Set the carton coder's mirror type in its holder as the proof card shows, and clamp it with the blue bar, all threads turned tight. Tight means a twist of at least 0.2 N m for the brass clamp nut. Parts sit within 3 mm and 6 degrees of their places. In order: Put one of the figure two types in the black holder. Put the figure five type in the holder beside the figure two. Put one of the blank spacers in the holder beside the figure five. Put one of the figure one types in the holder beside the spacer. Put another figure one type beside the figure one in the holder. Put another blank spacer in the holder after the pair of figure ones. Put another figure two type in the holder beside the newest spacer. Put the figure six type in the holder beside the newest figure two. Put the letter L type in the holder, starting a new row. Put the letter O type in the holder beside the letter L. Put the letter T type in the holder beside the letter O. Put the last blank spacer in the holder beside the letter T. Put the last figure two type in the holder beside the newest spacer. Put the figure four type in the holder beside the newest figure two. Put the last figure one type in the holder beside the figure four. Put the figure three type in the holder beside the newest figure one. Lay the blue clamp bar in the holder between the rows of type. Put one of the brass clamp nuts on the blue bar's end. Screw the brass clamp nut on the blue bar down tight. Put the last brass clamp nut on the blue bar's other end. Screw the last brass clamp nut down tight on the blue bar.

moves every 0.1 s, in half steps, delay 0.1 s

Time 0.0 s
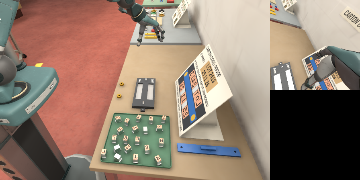C539 R515582453500600501591500541096t515488623i521606624m504606625e415498402

hold
Rm500498500
Ri498500500m500481499
Ri496500500m500456485
Ri495500500m501445462
Rm502459456
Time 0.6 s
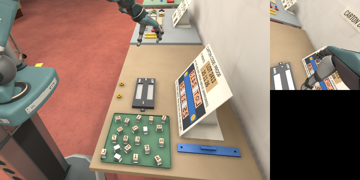C539 R515582453500600501591500541086t515488623i518605624m504573617e415498402

Ri498500500
Rm501496487
Rm501499493
hold
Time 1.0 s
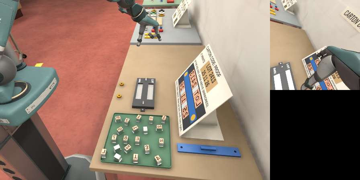C539 R515582453500600501591500541072t515488623i516605624m506544579e415498402

B500500498
B500500492
B500500483
B500500473
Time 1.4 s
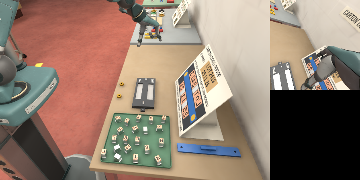C539 R516582451500600501592500540072t515488623i516605624m507543575e416498402

R501500498 B500500464
R501500498 B500500456
R501500498 B500500449
R501500498 B500500443
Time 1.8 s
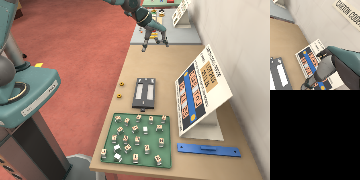C539 R522582433500600501596500530072t515488623i516605624m507543575e417498396

B500500436
R499500497 B500500430
B500500425
R501498498 B500500421
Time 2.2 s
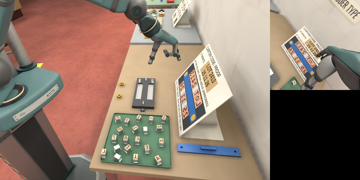C539 R528582402500600501599500511072t515488623i516605624m507543575e418498386

R501498498 B500500417
B500500415
B500500413
B500500413
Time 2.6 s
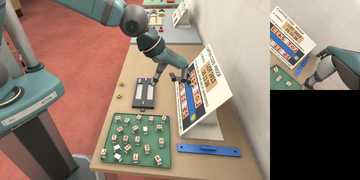C539 R527582361500600501599500487072t515488623i516605624m507543575e416498373

B500500413
B500500415
B500500417
B500500420
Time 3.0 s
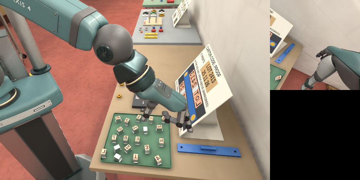C539 R516582321500600501593500463072t515488623i516605624m507543575e411498360

B500500424
B500500428
B500500434
B500500441
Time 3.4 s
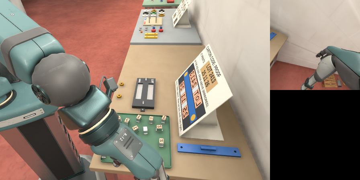C539 R498582289500600501583500444072t515488623i516605624m507543575e404498349

R500500500 B500500448
B500500455
R499500502 B500500463
B500500472
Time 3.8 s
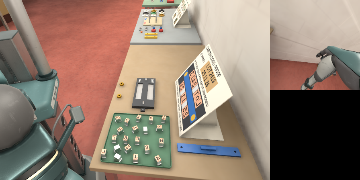C539 R483582271500600501574500433072t515488623i516605624m507543575e397498343

B500500481
R502500501 B500500490
R502500501 B497500497
B488500500
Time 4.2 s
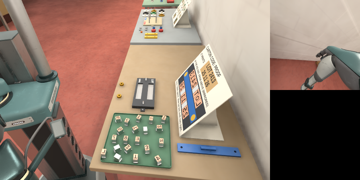C539 R477582265500600501571500429072t515488623i516605624m507543575e395498341

B476500501
B463500501
B452500500
B443500500
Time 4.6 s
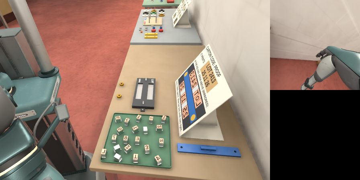C539 R475582276500600501571500429072t515488623i516605624m507543575e393498349

B437500500
B433500500
B433500500
B435500500
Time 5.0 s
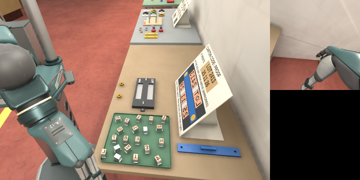C539 R470582302500600501571500429072t515488623i516605624m507543575e389498374

B441500500
B449500500
B459500500
B470500500
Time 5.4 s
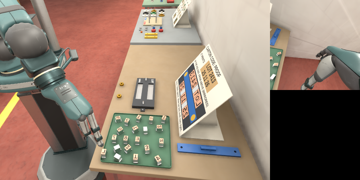C539 R466582325500600500571500429072t515488623i516605624m507543575e384498398

B483500500
hold
hold
hold
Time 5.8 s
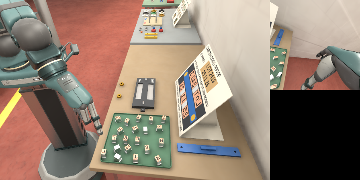C539 R465582331500600500571500429072t515488623i516605624m507543575e383498407

hold
hold
R501506504500498500500t500511501i499489501
R503516511497494501500
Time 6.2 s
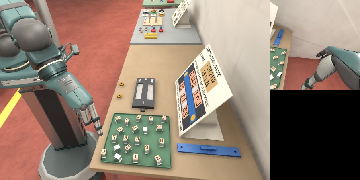C539 R465582331500600500571500429071t515488623i516605624m507543575e383498407

R506536532495488503500t500514501i500487501
R509554549492480504500t500512500i500487500
R514574566491474508500t500513500i500487500
R516586573489468509500t500513500i500488500
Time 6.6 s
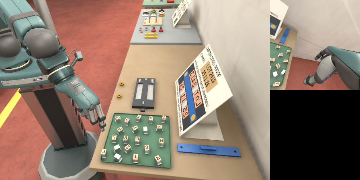C539 R466590338498600496578499437045t515505624i515586625m507543575e384498408

R518590580487466508500t500512500i500488500
R517590582487466506500t500510500i500495500
R515584576489470507500t500502500i500495500
R513576568490472505500t500502500
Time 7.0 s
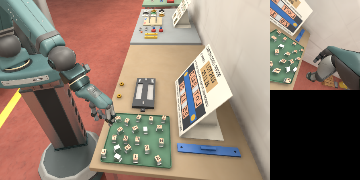C539 R470609354494599486591499458025t515519624i515575625m507543575e389500410

R511556550492480504500i500497500m500500499
R508534534495488503500t501512498i502487498m500500497
R504516518497494501500t500505499i500495499m500500499
R503508511t500499500i500503500m500500501
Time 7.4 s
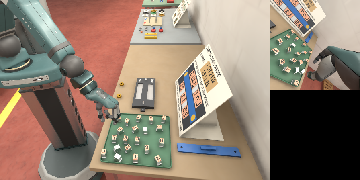C539 R471619362494598481595500470016t516524624i516567625m507543573e394503410

R503502505500498500500t499495501i499507501
hold
R500498500500500500500
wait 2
R508504503t500502500
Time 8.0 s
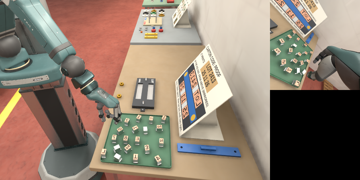C539 R472620363494598480596500471022t515521624i515572625m507543575e395503410

R521512507500496500500t500507499i500495499m500500499
R549528518500492500500t500502500i499500500m499500500
R575542529500486500500t500506499i500495499m500500499
R597554536498484499500t500498500i500501500m500501500
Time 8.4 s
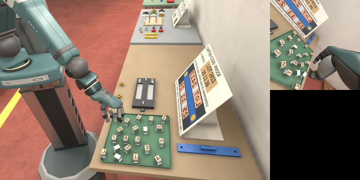C539 R476622365495598480596500473017t515525624i515570625m506543574e398506410

R611560541498482499500
R616564545498482499500i500502501m500500501
R618566545498482499500
R614562544499484497500
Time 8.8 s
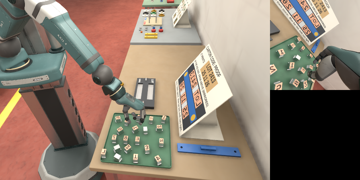C539 R498634372496598479599501485019t515524624i515571625m506544574e413520410

R606556543499486497500
R579542535499490497500
R551528523499494497500
R528514511
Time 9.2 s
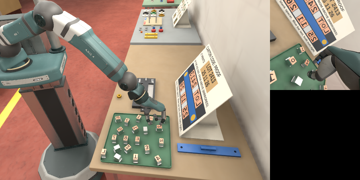C539 R519646380498598478600501495019t515523624i515571626m506543575e426538412

R513506506501498498500
R505500504
R501500503
hold
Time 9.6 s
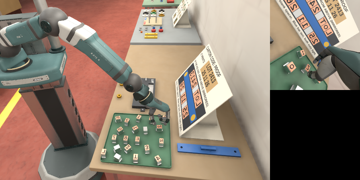C539 R523648381499598478600500496019t515523624i515571626m506543575e427542412

R500500500500500500500
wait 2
R498512499
R498524499
R500530500
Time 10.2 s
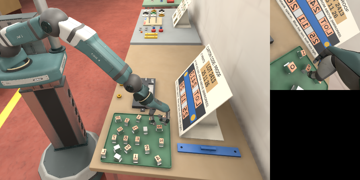C539 R522649381499598478600500496019t515523624i515571626m506543575e428543412

R500528500
R499520502
R500512500
R500504500
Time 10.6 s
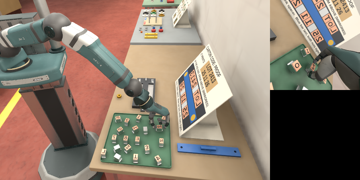C539 R523654382499598478600500496019t515523624i515571626m506543575e429547412

hold
Rt500504501i500494500
hold
Rt500505500i500494500
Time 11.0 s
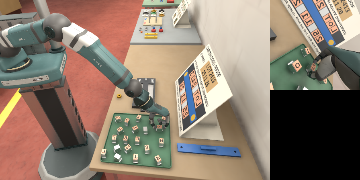C539 R523655381499598478600500496016t515525625i515568626m506543575e429547412

Rt500506500i500494500
Rt500506500i500494500
Rt500502499i500497499
Rt500502499i500496499m500500498
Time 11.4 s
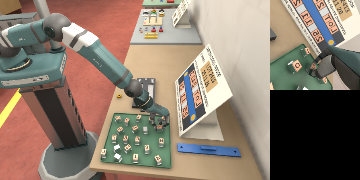C539 R523655382499598478600500496011t515528625i515564626m506543575e429547412

Rm500500497
Ri500497499
Rm500500498
hold
R500498500
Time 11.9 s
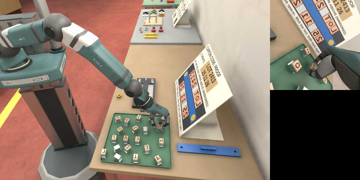C539 R523655381499598478600500496011t515527625i515563626m507544572e429547412

R500488500
R500472500
R498452499
R497440501504504501500
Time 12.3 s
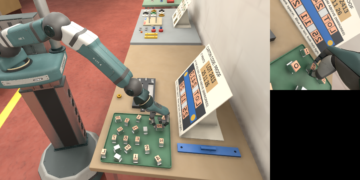C539 R523653381499598478600500496011t515527625i515563626m507544571e428545412

R492446506517518506500
R484462511528534509500
R479478512536546512500
R477486513539552515500
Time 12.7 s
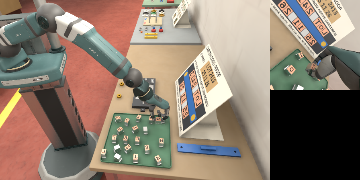C539 R521642383494599489599504485011t515527625i515563626m507544571e426538413

R474492515539556517500
R473494517536556518500
R473496517532558517500
R473498517530560518500
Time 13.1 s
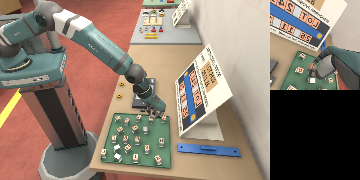C539 R515640387485597520584523452011t515527625i515563626m507544571e425537412

R471502518527560520500
R470504520525560521500
R470506520522560522500
R470506520520562523500
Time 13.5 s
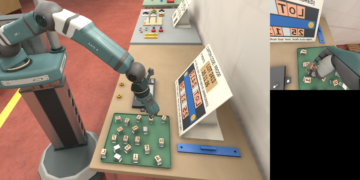C539 R509640392487588545553545428011t515527625i515563626m507544571e425537412

R470508522517562525500
R469508523513562525500
R467508523510562527500
R467508523508562528500
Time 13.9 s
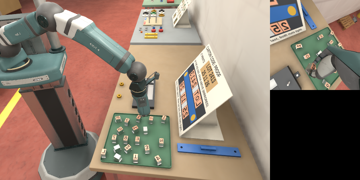C539 R504642397496581559509559420011t515527625i515563626m507544571e426538413

R468510525503562530500
R470510528500562532500
R469510530496560532500
R469508530493558534500
